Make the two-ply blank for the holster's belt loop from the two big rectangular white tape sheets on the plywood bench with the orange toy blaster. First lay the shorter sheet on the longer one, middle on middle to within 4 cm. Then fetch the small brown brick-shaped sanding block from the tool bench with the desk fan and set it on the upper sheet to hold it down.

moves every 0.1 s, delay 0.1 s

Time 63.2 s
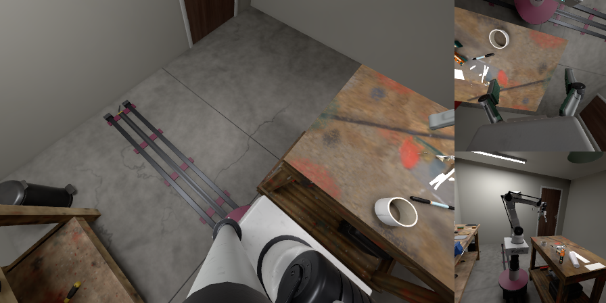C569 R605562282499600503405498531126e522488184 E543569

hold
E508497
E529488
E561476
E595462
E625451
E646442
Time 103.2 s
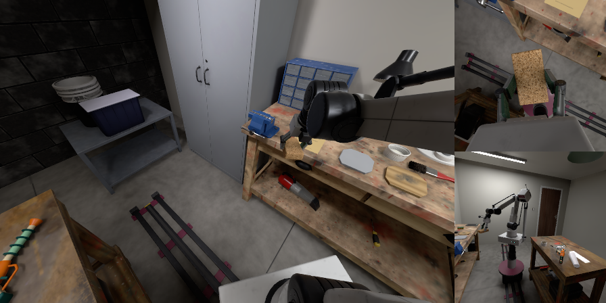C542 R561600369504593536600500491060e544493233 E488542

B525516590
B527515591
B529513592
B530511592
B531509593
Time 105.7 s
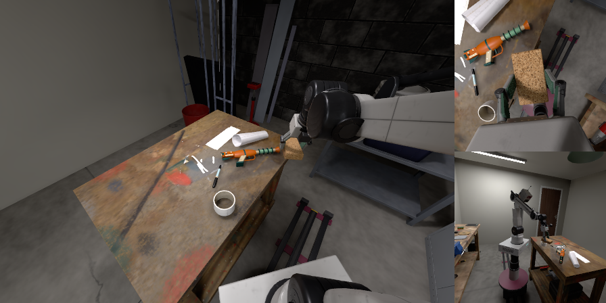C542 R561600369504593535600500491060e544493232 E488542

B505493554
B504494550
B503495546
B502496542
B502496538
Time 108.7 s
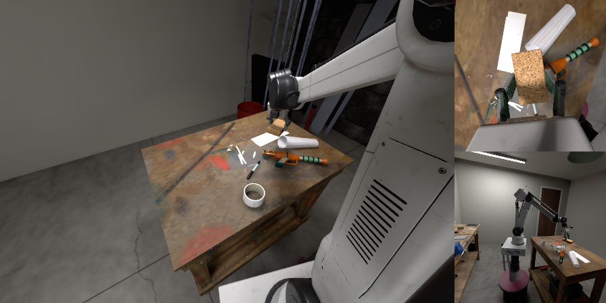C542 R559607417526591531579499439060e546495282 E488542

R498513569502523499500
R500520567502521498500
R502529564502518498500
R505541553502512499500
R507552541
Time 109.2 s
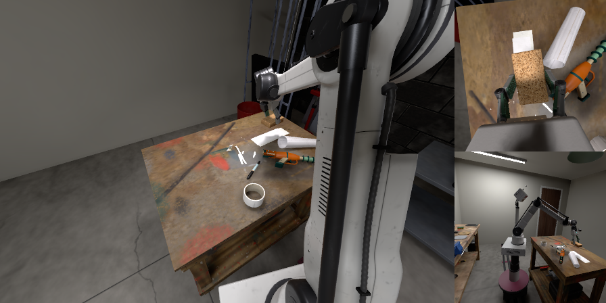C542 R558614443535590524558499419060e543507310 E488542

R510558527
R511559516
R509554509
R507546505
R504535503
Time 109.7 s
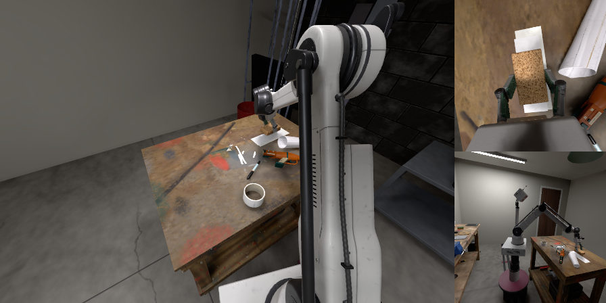C542 R561636453536590524555500417060e543520327 E488542

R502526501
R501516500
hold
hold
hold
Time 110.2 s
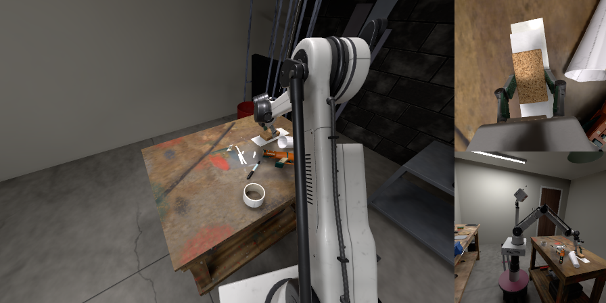C542 R562644453536590524555500417060e544524332 E488542

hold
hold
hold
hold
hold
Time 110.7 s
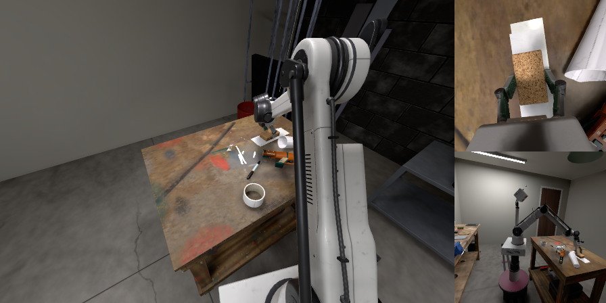C542 R562644453536590524555500417060e544524332 E488542

R500500500500500500515
hold
hold
hold
R499495500
R496483498
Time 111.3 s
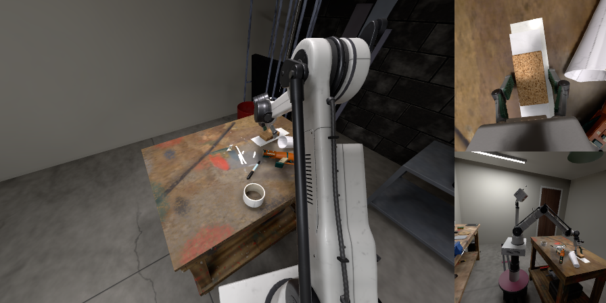C542 R562644453536590524555500417076e544524332 E488542

R492468495
R487453491499500501500
R483443489
R479438486499500502500
R476438485499500501540
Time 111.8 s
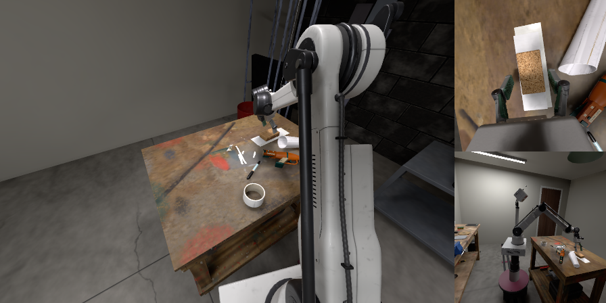C542 R559632451536591523555500417076e543519326 E488542

R474439484499500501540
R475445484499500501540
R479454486499500501540
R485466489500500501531
R490480494
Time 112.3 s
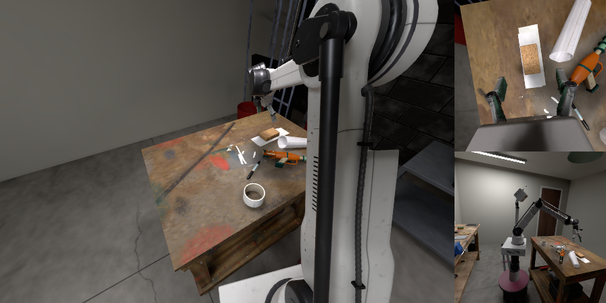C542 R550609445534591522555500417109e541509313 E488542

hold
hold
R500499500
hold
hold
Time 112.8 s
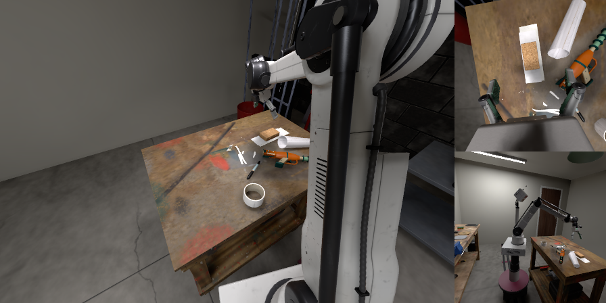C542 R548604443534592522555500417126e540507310 E488542

hold
hold
hold
hold
hold
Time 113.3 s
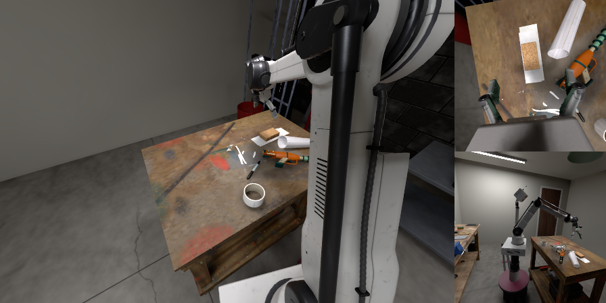C542 R548604443534592522555500417126e540507310 E488542

done
